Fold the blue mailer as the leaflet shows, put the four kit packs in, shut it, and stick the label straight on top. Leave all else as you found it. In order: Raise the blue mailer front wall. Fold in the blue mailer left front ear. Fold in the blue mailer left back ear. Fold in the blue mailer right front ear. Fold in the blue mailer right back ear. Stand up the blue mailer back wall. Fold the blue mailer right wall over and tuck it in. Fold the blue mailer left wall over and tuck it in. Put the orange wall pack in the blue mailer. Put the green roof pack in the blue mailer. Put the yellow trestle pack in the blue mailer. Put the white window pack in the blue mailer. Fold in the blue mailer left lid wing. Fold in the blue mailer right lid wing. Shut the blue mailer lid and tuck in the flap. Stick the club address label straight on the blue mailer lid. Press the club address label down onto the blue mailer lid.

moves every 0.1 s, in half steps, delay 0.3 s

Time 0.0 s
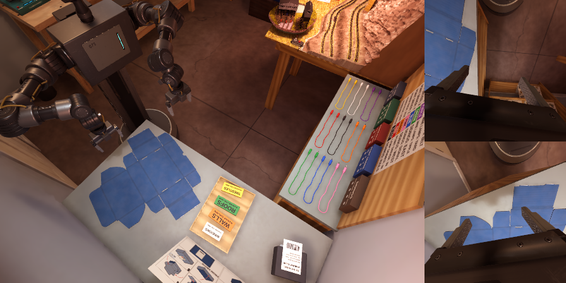C561 R365744383500600500569500572110e311659362 L456720420500600500569500572110e451641481

hold
R500496500 L500496500
R500488500e500488500 L500488500e500488500
R500476500e500476500 L500476500e500476500
R499464502e500464500 L499464502e500464500
R499454502e500458500 L499454502e499458502
R500446500e499452502 L500446500e497452500
R500450500e500454500 L500450500e497454500
R500456500e500456500 L500456500e500456500
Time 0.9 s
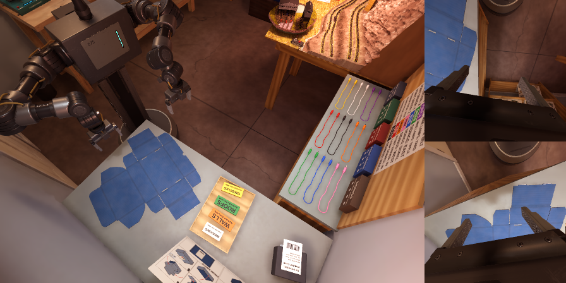C561 R365739383500600500569500572110e311654362 L456716420500600500569500572110e451636481

R500456500e500456500 L500456500e500456500
R502454501e500454500 L500454500e500454500
R500454503e500454500 L500454503e500454500
R500458503e500456500 L500458503e502456501
R500458500e500458500 L500456500e500458500
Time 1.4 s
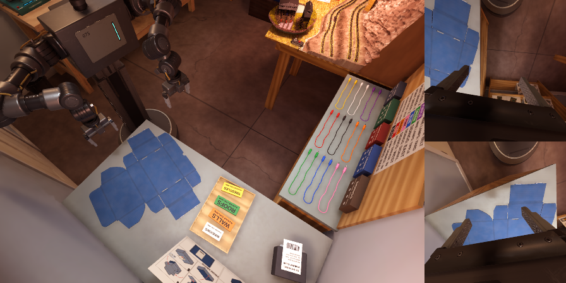C561 R365727383500600500569500572110e310642362 L456703420500600500569500572110e451624481

R500456500e500458500 L500456500e500458500
R500456500e500458500 L500456500e500458500
R500458500e500458500 L500458500e500458500
R500460500e500460500 L500460500e500460500
R500460500e500458500 L500460500e500458500
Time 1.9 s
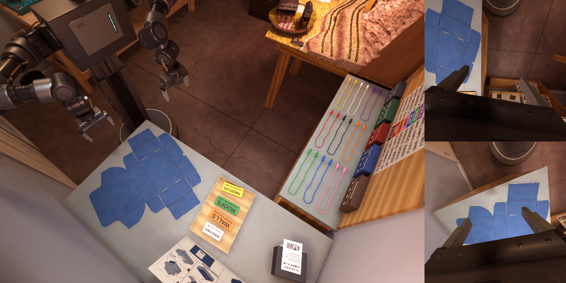C561 R365715383500600500569500572110e310631362 L456692420500600500569500572110e451613482

R500458500e500458500 L500460500e500458500
R500458500e500458500 L499458502e502458501
R499462502e500460500 L499462502e503460500
R499470502e501464498 L500470500e506464500
R500482500 L500482500
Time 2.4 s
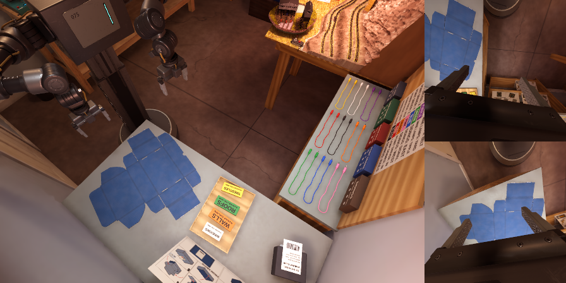C561 R365704383500600500569500572110e310620362 L456681420500600500569500572110e451602481

hold
hold
hold
hold
hold
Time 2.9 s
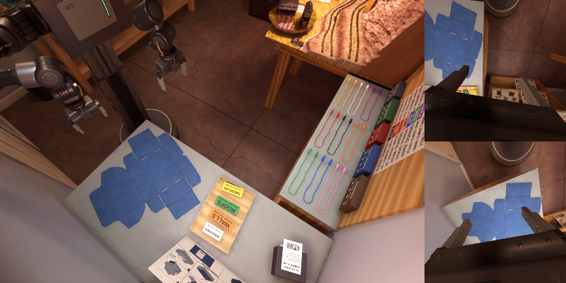C561 R365698383500600500569500572110e311613362 L455675420500600500569500572110e451595481

R500498503 B500500501
B500500507
B500500517
B500500528
L506500505 B500500538
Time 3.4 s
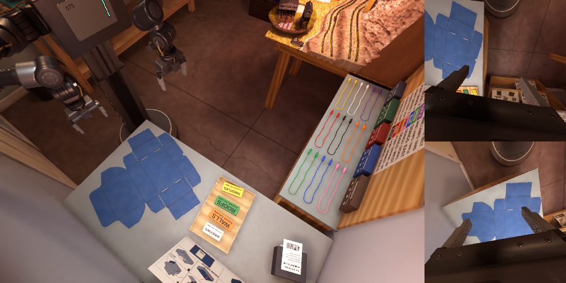C561 R365698383500600500569500572110e311613362 L456675420500600500569500572110e451595481

R505498504 B500500547
B500500556
R503498503 B500500563
L500498503 B500500569
B500500574
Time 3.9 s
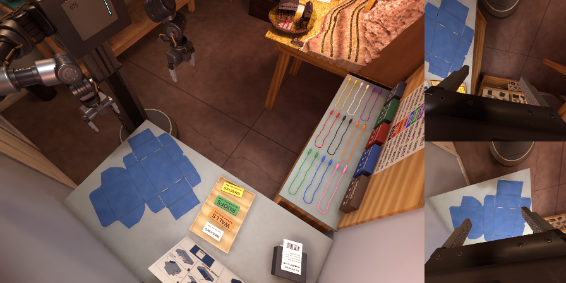C561 R381698387500600500560500580110e327613360 L467675436500600500559500580110e454595494

B500500580
B500500583
B500500585
R500498503 L500500503 B500500585
B500500583
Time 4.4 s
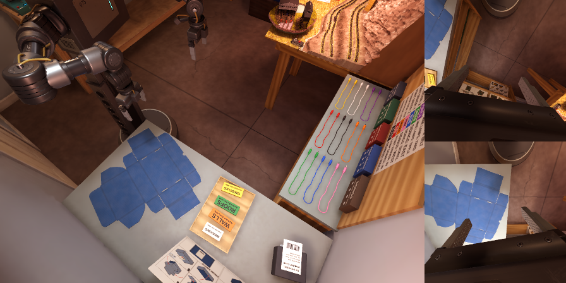C561 R413698403500600500537500593110e367613363 L483674473500600500536500593110e456595524

B500500581
B500500578
B500500572
R498500499 B500500568
L498498499 B500500561
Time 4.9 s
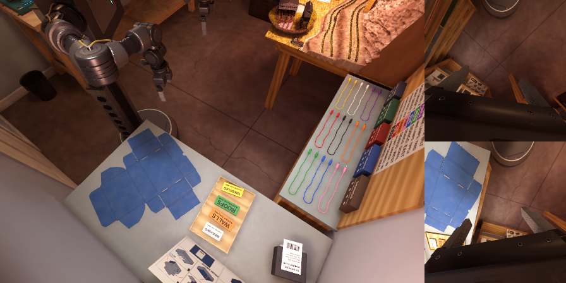C561 R443698431500600500507500600110e411613379 L489675519500600500507500600110e447595560

B500500553
B500500542
R498500496 L498500496 B500500533
L500500494 B500500524
R498500496 L500500494 B500500513
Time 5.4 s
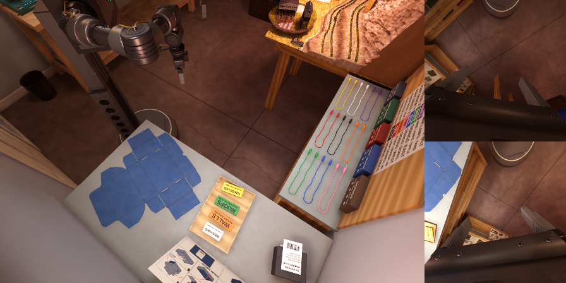C561 R459698457500600500485500599110e441613400 L484675552500600500485500599110e434595584

R498500496 L500498494 B503500505
B512500500
B526500500
L509504502 B540500500
B551500500
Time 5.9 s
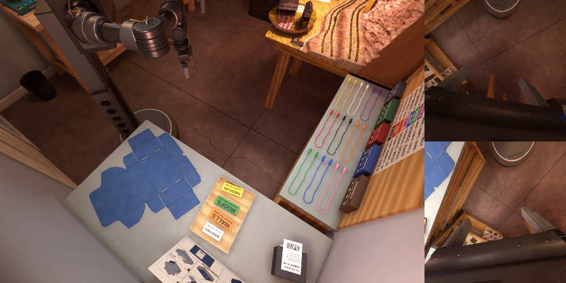C561 R462698464500600500479500598110e449613408 L482674560500600500479500598110e429595591

B556500500
B557500501
B553500501
B546500500
B533500500
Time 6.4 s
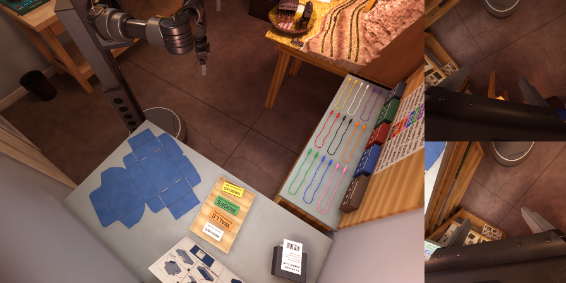C561 R486698469500600500479500598110e470613412 L506675566500600500479500598110e449595595

B519500500
B508500498
B506500490
B511500478
R498500496 B519499466
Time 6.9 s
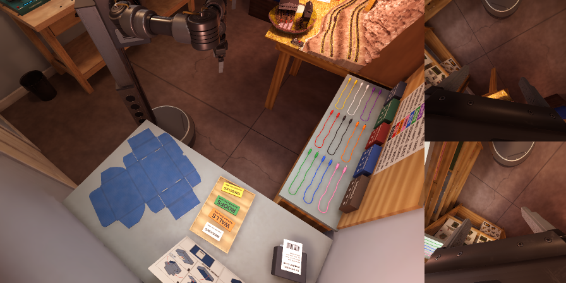C561 R504699473499600500479500598110e490613416 L524675569499600500478500598110e469595600

L510504495 B526499456
B531499447
L508504497 B536498438
R498498499 L500500497 B540497429
B543497425
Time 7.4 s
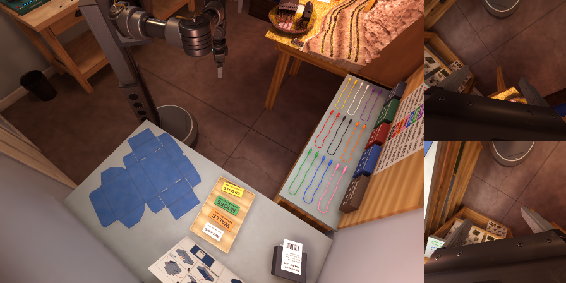C561 R505698461500600500489500599110e487613408 L535674555500600500489500599110e483595592

B546497421
R500502497 B547496420
B547496418
B546496420
B545497425
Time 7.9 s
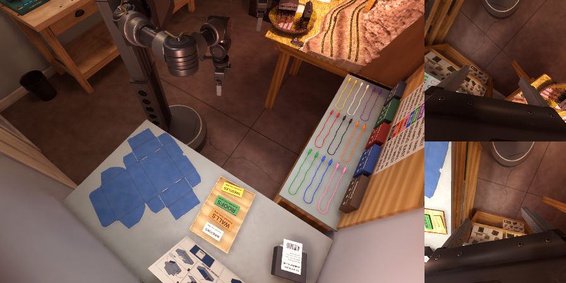C561 R506698432500600500516500599110e475613386 L560674514500600500516500599110e518595565

B543497427
B539497433
B534498439
B529498452
B523499461
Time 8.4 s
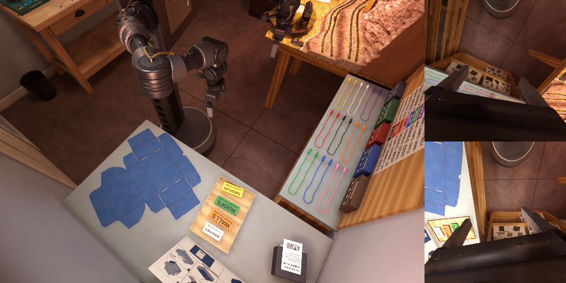C561 R499698401500600500543500590110e456613366 L574675465500600500543500590110e548595526

R499498504 L499496507 B517499471
B510499482
R500496506
L499498507
hold
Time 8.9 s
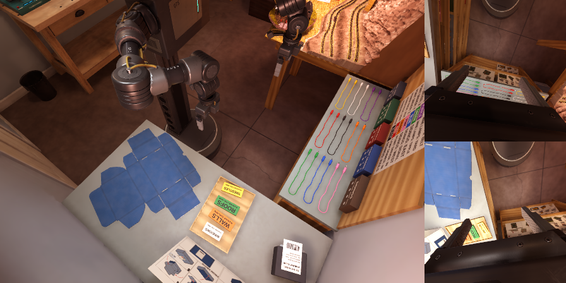C561 R492698385500600500556500583110e442613357 L575675437500600500556500583110e560595499

R500500503
hold
hold
hold
L499500502
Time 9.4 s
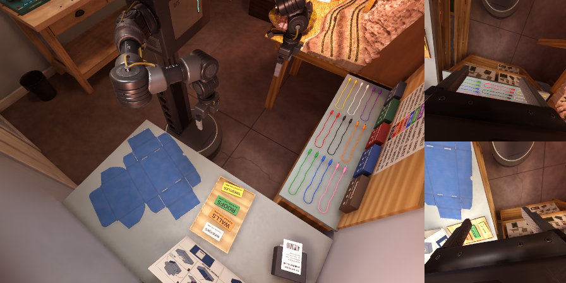C561 R491698386500600500557500582110e441613356 L575674438500600500556500583110e561595497

hold
hold
B500500500
R501502498500498500500
R504504501500494500500
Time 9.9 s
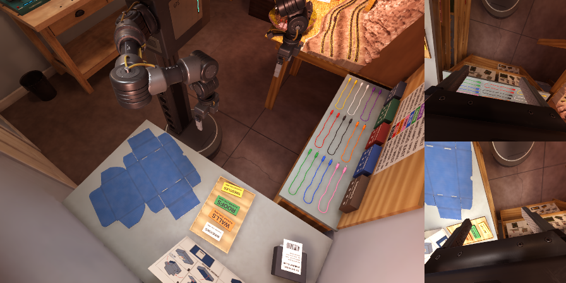C561 R491698386500600500557500582110e441613356 L575674437500600500557500583110e561595497

R510508503501486498500
R519514506503476497500
R526522507503466497500
R532528506503458497500
R536534507502450494500
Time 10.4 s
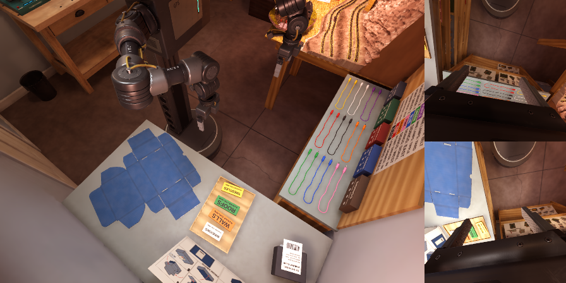C561 R493699386501600501551499586110e442614357 L575674437500600500557500582110e561595497

R540540508501444493500e527540502
R543544511502440491500
R545548512502436491500
R545550512499434492500e532542509
R545550512498436490500e529546509 Le498504499
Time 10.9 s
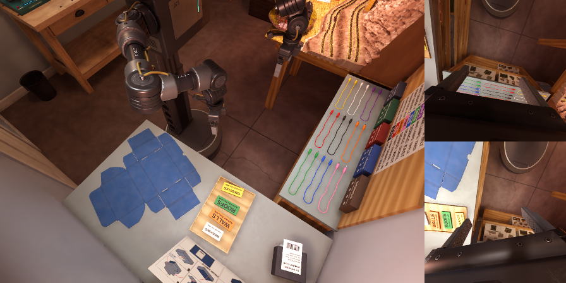C561 R502708388504600504510496599110e448620357 L575674437500600500557500582110e561595497

R542552512498436490500e525546508 Le500502500
R538550511498438490500e525546511
R531550513498442490500e522546511
R528546511496448489500e518538510
R523542510495454490500e513536509
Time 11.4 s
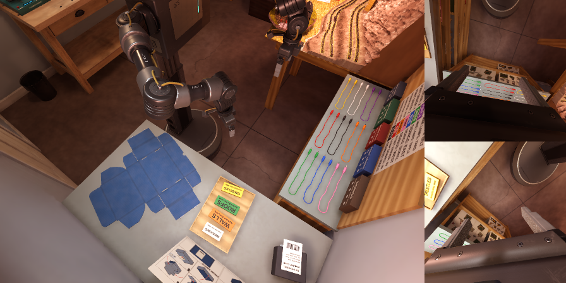C561 R513721391508599507453497588110e456631359 L575674437500600500556500583110e561595497

R519532509495464493500
R515526507497472495500
R510518506498480496500
R505510504498488499500
hold
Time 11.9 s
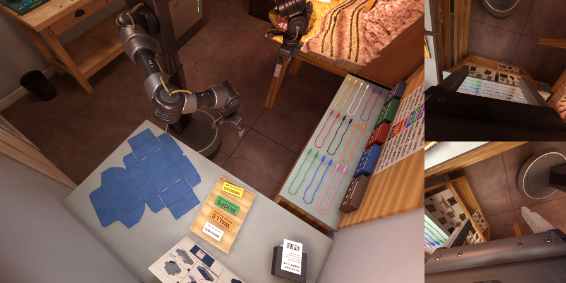C561 R519732394512599508422504563110e461641362 L575674437500600500556500583110e561595497

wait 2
L500502503500502500500
L503512505500508500500
L506530511500520500500
L510550519499534502500e529532515
R502500501 L512566526499546502500e540546527
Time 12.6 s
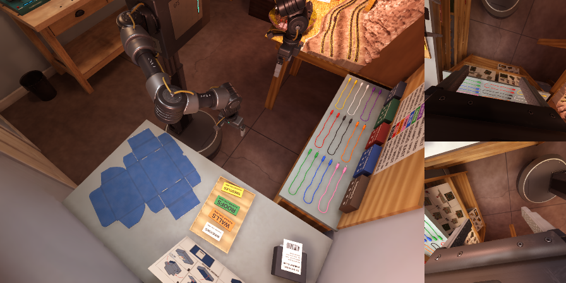C561 R520734394512599508418505556110e462642363 L575675437500600500557500582110e561595497

L512582535497556503500e548558533
L509596542497566503500e550566540
L504604548495572503500e552576547
L497606550492576501500e551582557
L492604552490578499500e547586562
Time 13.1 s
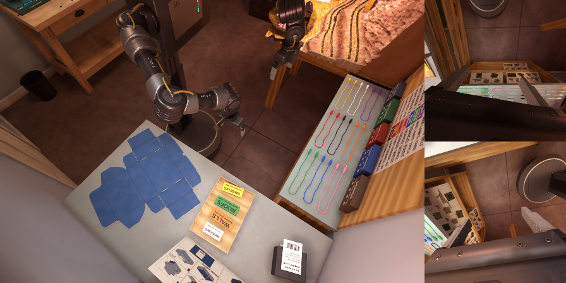C561 R520734394512599508418505556110e462642363 L577688442499600500580501560110e569604502

L488600553489576498500e543584566
Re496506499 L486592554487572497500e533580568
L483580551488566495500e525574566
L482568548488558495500e520568562
L485552539490548494500e514554557
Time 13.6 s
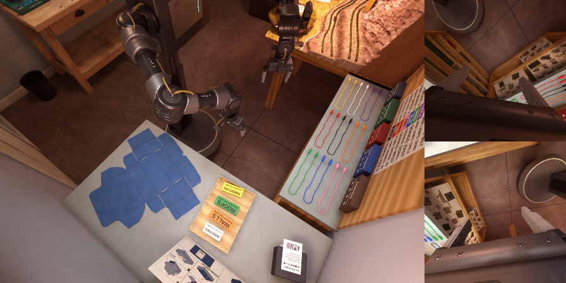C561 R520734394512599508418505557110e462642363 L576715455496600494600503496110e581625516

L484544534491538495500e509546545
L489526522495528496500e505528534
L493518515497516497500
hold
hold
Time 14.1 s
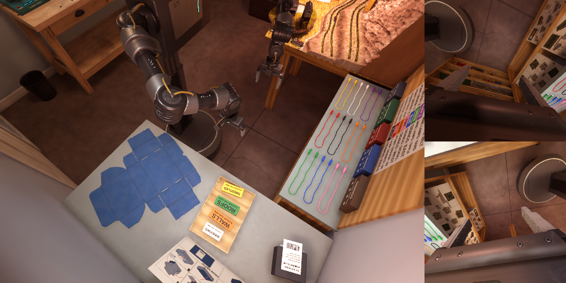C561 R521734394512599508418505557110e462643363 L572732466496599486586496450110e585641531

hold
hold
B506500498
B515500494
B527500490
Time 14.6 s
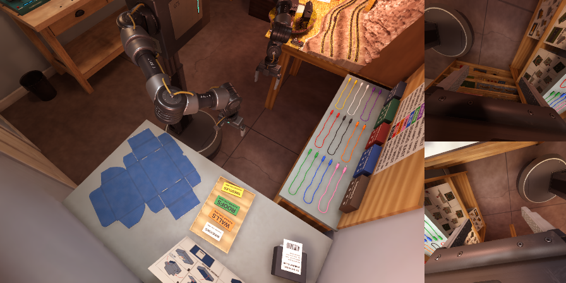C561 R520734394512599508418505557110e462643363 L571734468497599485582494444110e586643534

L507504495 B537500486
B546499483
B554499479
R500502497 L500502497 B560499477
B564499476
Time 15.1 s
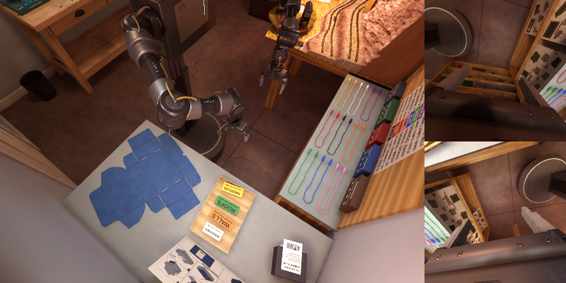C561 R526734385512599508420506559110e465643357 L579734457496599485580494441110e594643524

L500500497 B566499474
B565499474
B562499474
B559499475
B553499478
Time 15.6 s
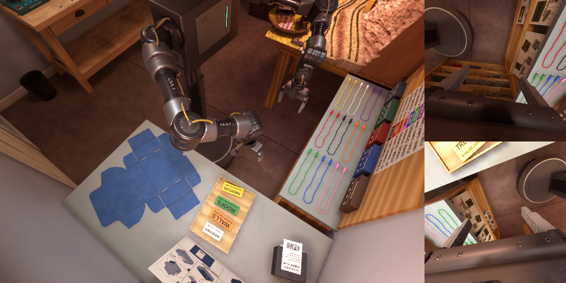C561 R541734358513599507425505566110e477643336 L600734425495599486575495434110e620643492

L497498503 B544499481
R499498504 B534499486
R498496506 B524500491
L496496507 B513500496
B504500497
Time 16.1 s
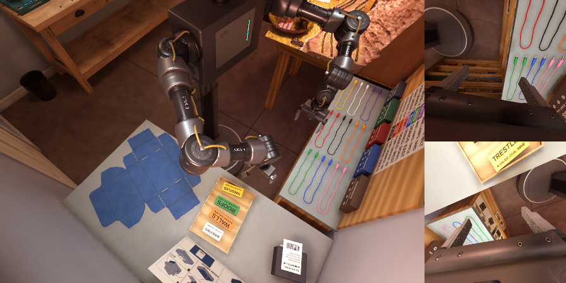C561 R550735334513599506431505572110e486643317 L615734396493599487569495428110e641643460

B500500492
B499500484
B499500476
R497502495 B500500469
L498500496 B500500462
